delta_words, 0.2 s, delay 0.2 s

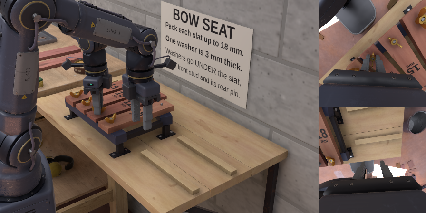R -51 563 1034, 0 100 0, 56 0 -83, 45. L -194 630 1237, 0 100 0, 17 0 99, 16. Base. Camera 735, 0 45 89, 100 1 0

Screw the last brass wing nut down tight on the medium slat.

R right 0 L up 1 away 1 tipaway 0 open 37 B500500500
